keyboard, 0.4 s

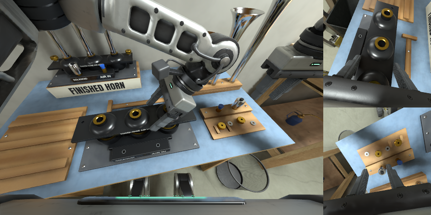R 295 216 218, 0 100 0, -100 0 0, 44. L -26 259 182, -62 78 -13, -20 0 98, 79. Base. Head 0 52. Camera 345, 0 78 62, 100 0 0

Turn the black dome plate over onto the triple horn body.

L> f5 x10
